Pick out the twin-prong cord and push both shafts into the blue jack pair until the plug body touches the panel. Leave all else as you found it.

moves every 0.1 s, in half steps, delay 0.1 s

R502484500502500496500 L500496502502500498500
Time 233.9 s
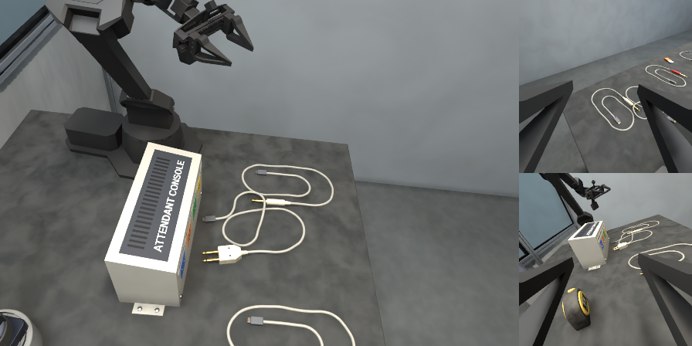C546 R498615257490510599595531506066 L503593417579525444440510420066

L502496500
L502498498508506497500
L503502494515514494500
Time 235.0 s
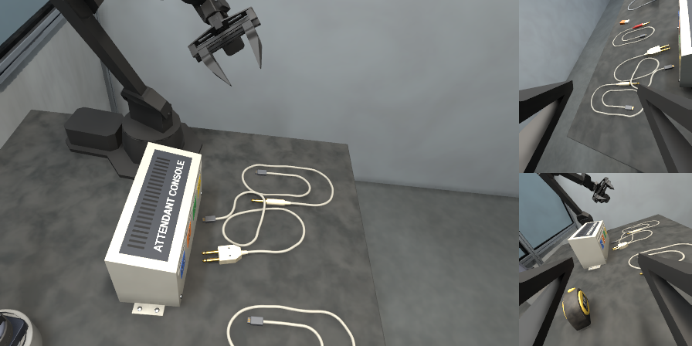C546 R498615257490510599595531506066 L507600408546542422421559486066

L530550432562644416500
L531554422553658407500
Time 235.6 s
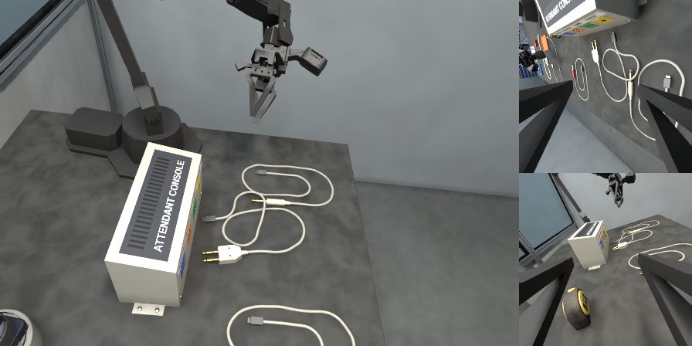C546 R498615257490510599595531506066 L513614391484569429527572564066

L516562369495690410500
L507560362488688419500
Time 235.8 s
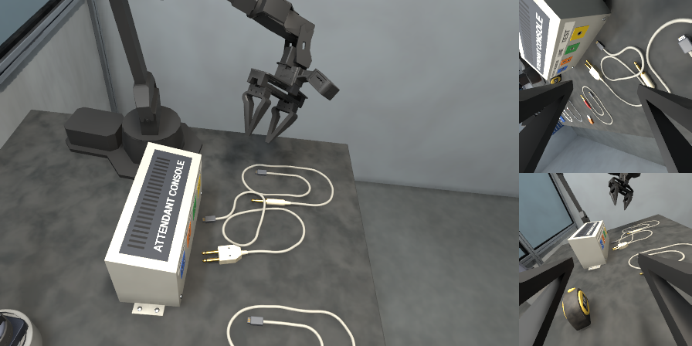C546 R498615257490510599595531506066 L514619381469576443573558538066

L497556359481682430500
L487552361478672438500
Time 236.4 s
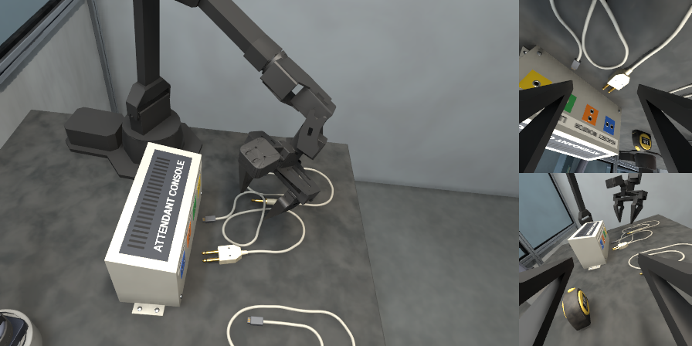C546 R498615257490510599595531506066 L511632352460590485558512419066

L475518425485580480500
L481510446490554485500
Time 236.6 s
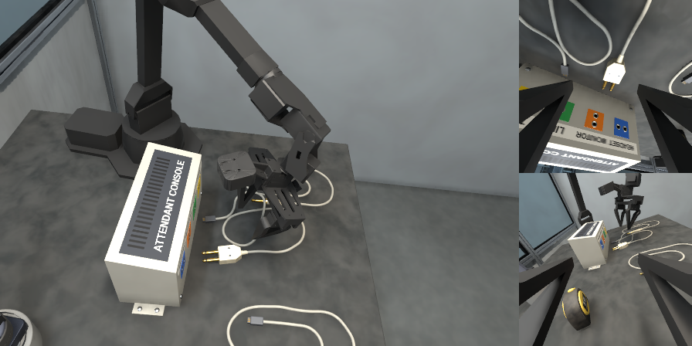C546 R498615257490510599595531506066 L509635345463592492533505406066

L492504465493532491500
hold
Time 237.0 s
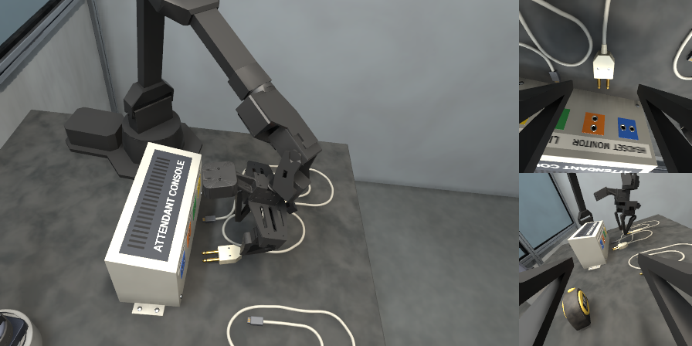C546 R498615257490510599595531506066 L507636340465594496516501401066

L505494493498500496471
L499500494493500495500
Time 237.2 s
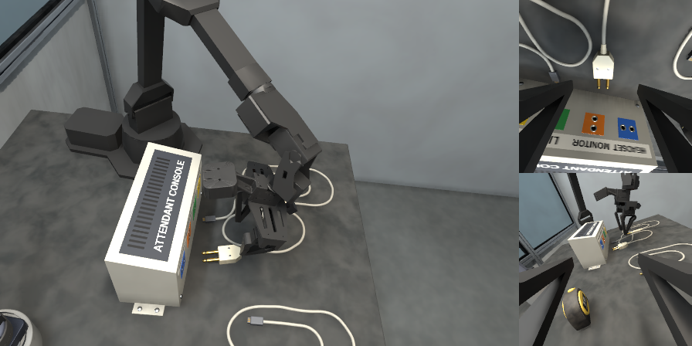C546 R498615257490510599595531506066 L507636340465594496516501401066

L492508497491496491500
L482528502
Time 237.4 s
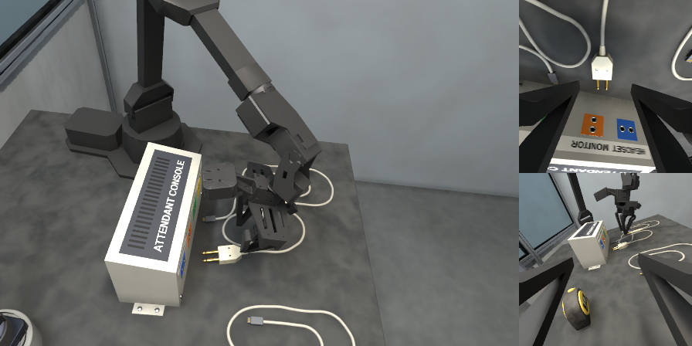C546 R498615257490510599595531506066 L507637340466594495516501401048

L478546503495494495500
L482544500496494497500
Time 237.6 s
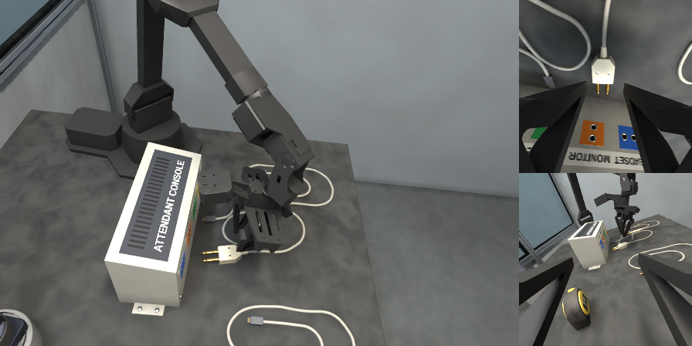C546 R498615257490510599595531506066 L505641340467594494518500402037

L486534498
L490522497498498500500
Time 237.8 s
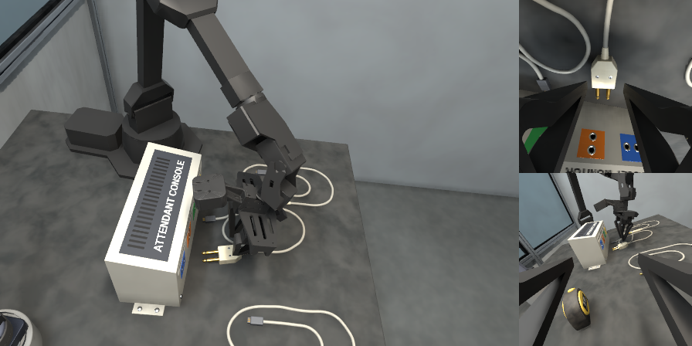C546 R498615257490510599595531506066 L504645341468595493519499402037

L492512499
hold
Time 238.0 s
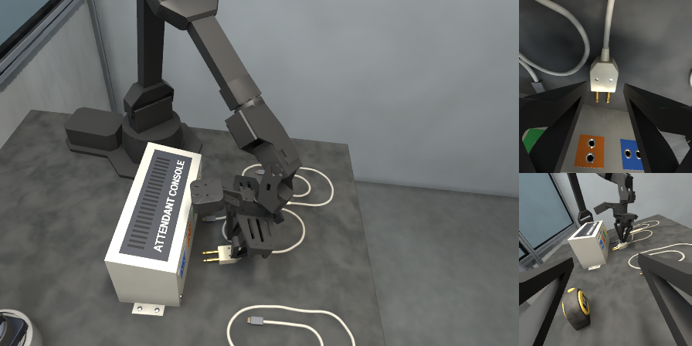C546 R498615257490510599595531506066 L503646340468595492520498402037

hold
L498510500
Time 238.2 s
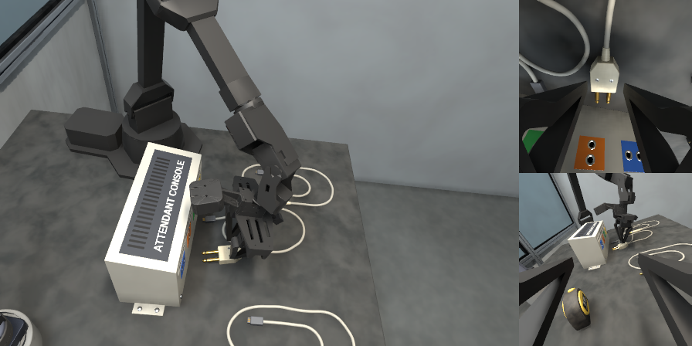C546 R498615257490510599595531506066 L503647341468594492520499402037

L498518500500500500500
L498524500
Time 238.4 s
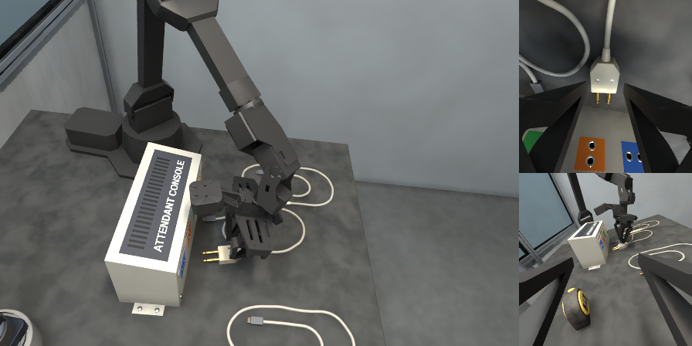C546 R498615257490510599595531506066 L503647341468594492520498402037

L498524500
L498520500
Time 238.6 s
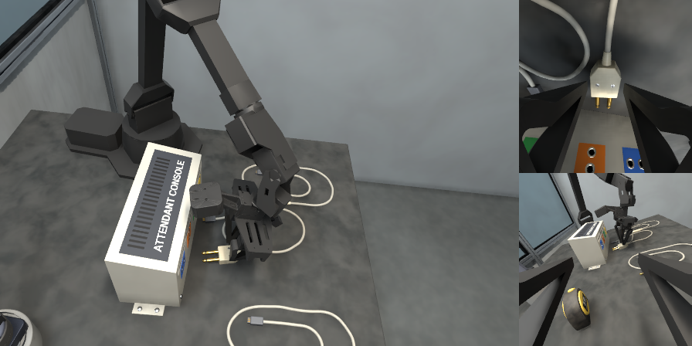C546 R498615257490510599595531506066 L503649341468595492520499402037

L498516500
hold
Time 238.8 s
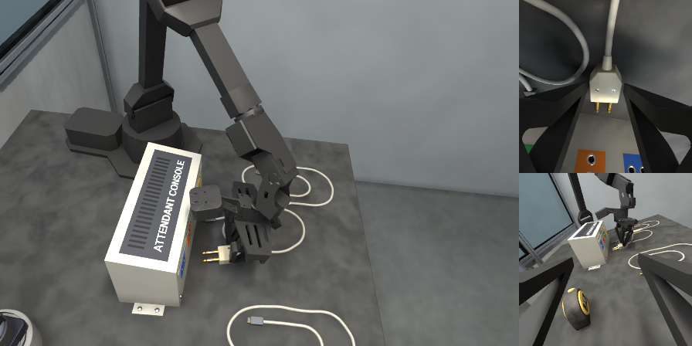C546 R498615257490510599595531506066 L503651341468595492520499402037

hold
L498502500
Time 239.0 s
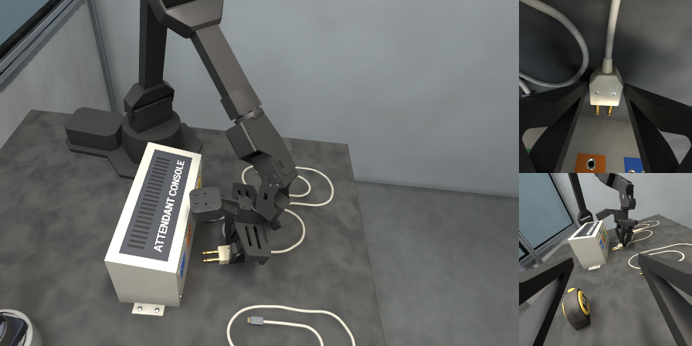C546 R498615257490510599595531506066 L503652341468595493520499402037

L498500500500500502463
hold
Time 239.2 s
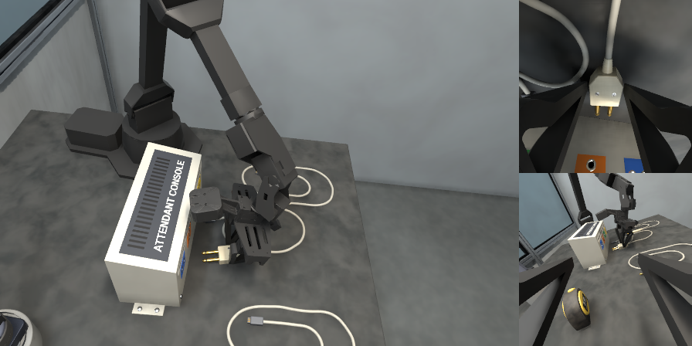C546 R498615257490510599595531506066 L503652341468595493520499402037

hold
hold
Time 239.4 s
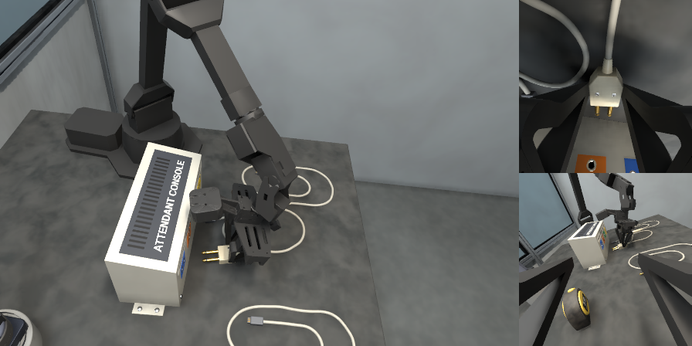C546 R498615257490510599595531506066 L503652341468594493520499402030

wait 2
L507470491496500497500
L512442482493502493500
L516418470491506491500
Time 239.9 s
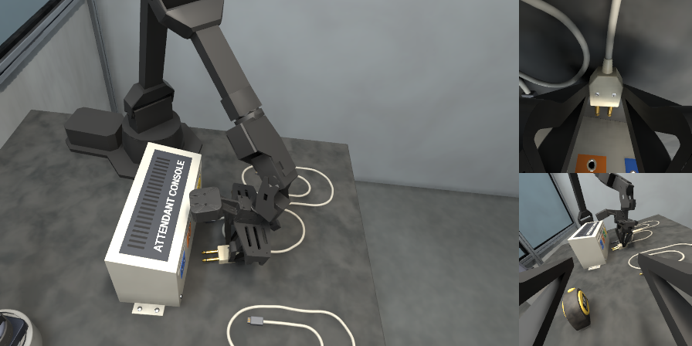C546 R498615257490510599595531506066 L503652341468594493520499402030

L517400456491510491500
L515412442495520495500
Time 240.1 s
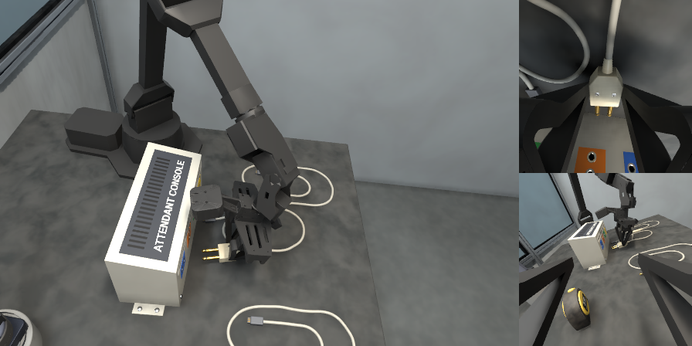C546 R498615257490510599595531506066 L503649340468594493519500402030

L512432430498530498500
L503452427500534500500
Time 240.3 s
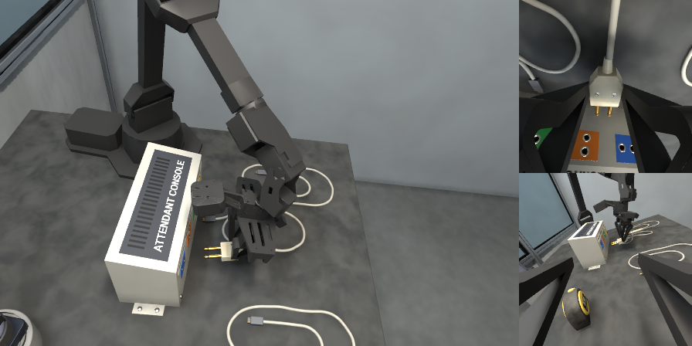C546 R498615257490510599595531506066 L504643337468595494515499401030

L492470434500532502500
L482470448496522498500
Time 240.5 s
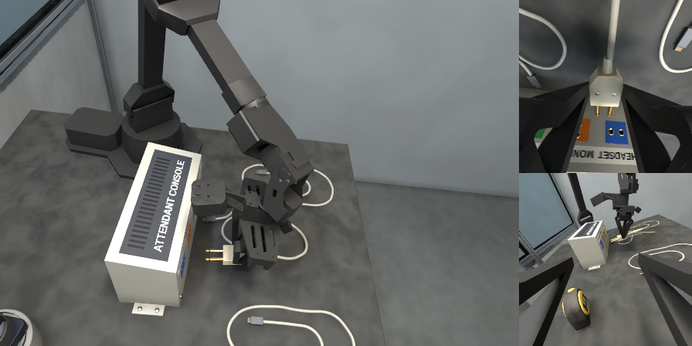C546 R498615257490510599595531506066 L505639332468595497506499400030

L473466463494512497500
L475470477491504495500
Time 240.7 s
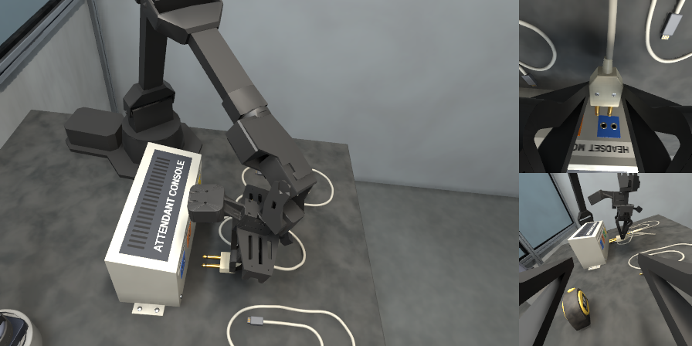C546 R498615257490510599595531506066 L504637328467594500499499400030

L480474484
hold
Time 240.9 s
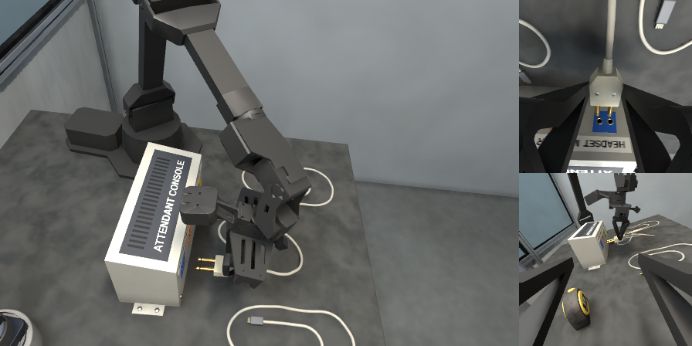C546 R498615257490510599595531506066 L502637326467594500497499400030

hold
hold
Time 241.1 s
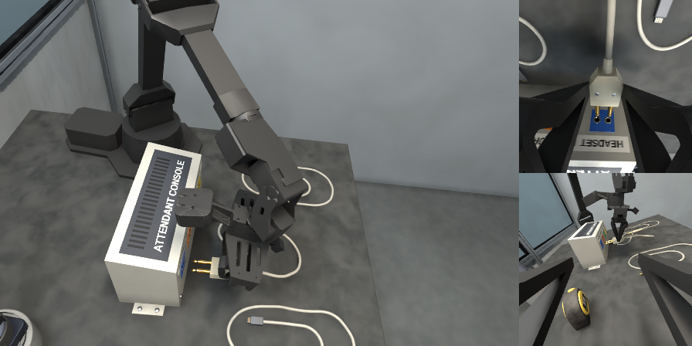C546 R498615257490510599595531506066 L500637325467594500497499400030

hold
L493470495
L487472495
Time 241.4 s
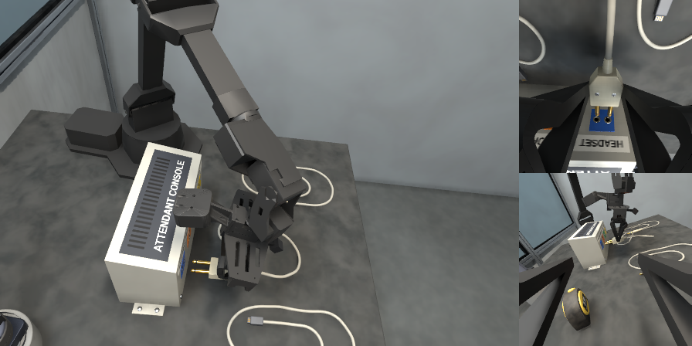C546 R498615257490510599595531506066 L500637325467594500497499400030

L483472496493502495500
L484474498
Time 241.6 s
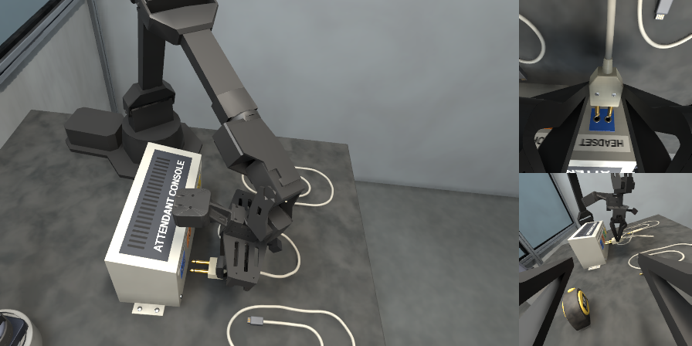C546 R498615257490510599595531506066 L499637325467594500497499400030

L484474498
L485474496
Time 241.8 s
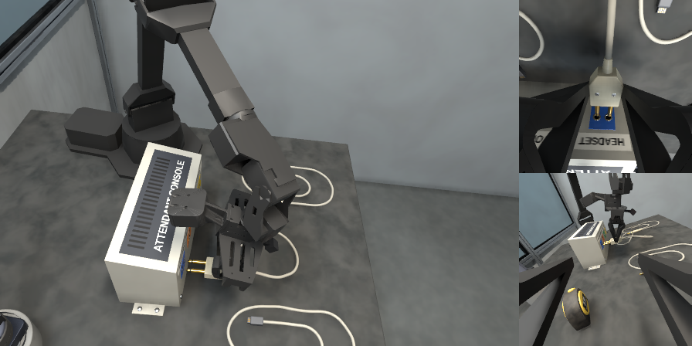C546 R498615257490510599595531506066 L498637325467594500497499400030

L483472494492500497500
L481472494
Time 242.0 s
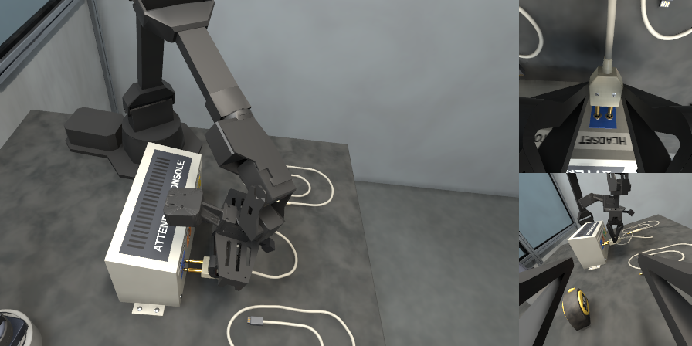C546 R498615257490510599595531506066 L497637325467594501496499400030

L475470493492500499500
L471470491494502499500
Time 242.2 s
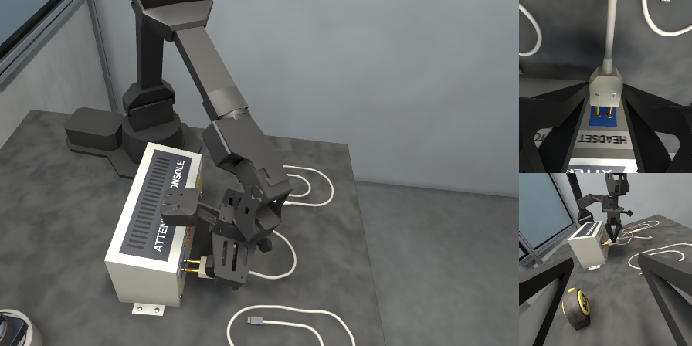C546 R498615257490510599595531506066 L496637325467594501496499400030

L467470492494502501500
L461470491492504501500
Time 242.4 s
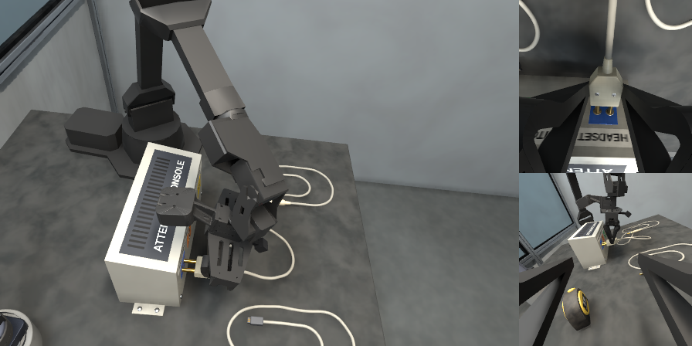C546 R498615257490510599595531506066 L494638326466594501496499400030

L454470489492504503500
L452470490
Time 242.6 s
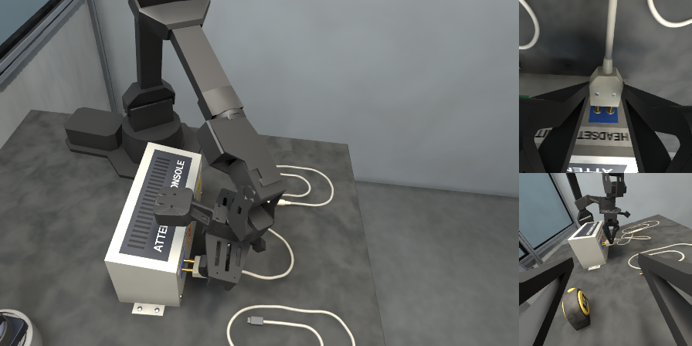C546 R498615257490510599595531506066 L493638326466594501496500400030

L456470489493504505500
hold
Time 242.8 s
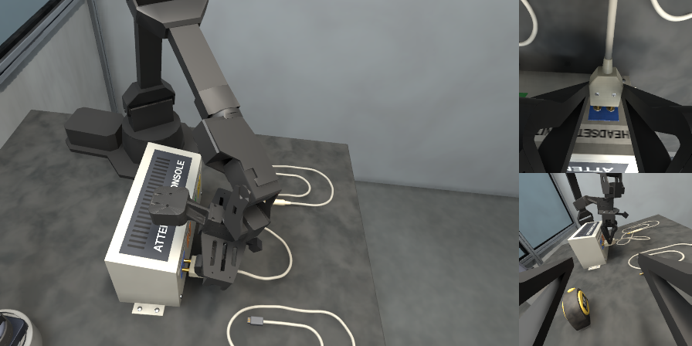C546 R498615257490510599595531506066 L492637326467594501496500400030

L460470487493506505500
hold
L458470487
L446470488493508507500
L436468490
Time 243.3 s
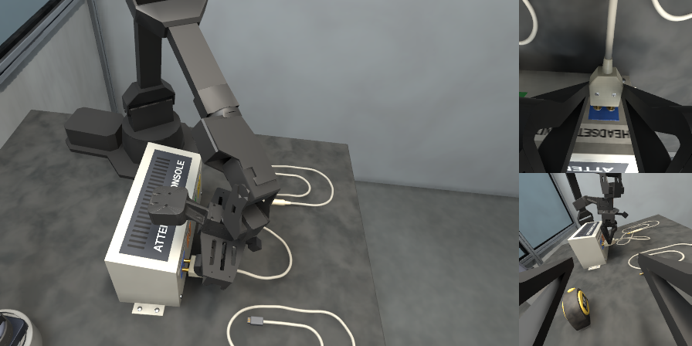C546 R498615257490510599595531506066 L492637326467594501496500400030

L426470491
L420470492493510509500
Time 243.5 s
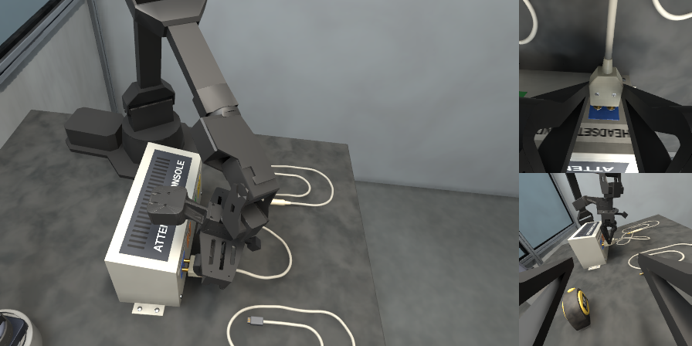C546 R498615257490510599595531506066 L492637326467594501496500400030

L424470489
L432470488
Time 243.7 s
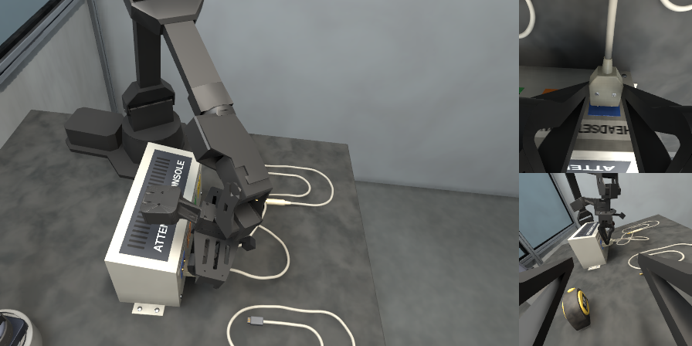C546 R498615257490510599595531506066 L489637326467594501496500400030

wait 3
L459472491495506505500
L479472492494504501500
L495474495494502497500
L507474495493500495500
L510474497
L510474497493498495500
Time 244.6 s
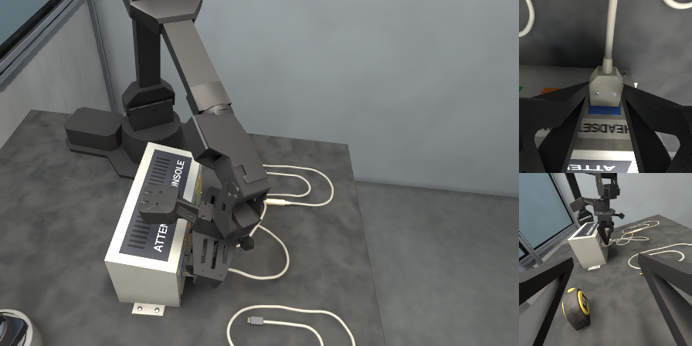C546 R498615257490510599595531506066 L489637326467595501496499400030

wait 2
L505474495493500495526
L501474494494500497500
hold
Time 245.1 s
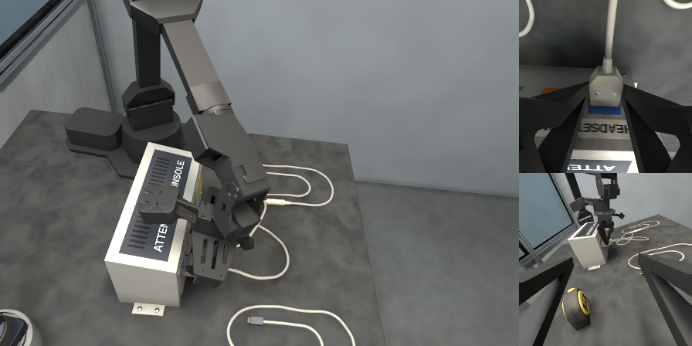C546 R498615257490510599595531506066 L489637326467595501496499400032

L501472494
L509460491491500495500
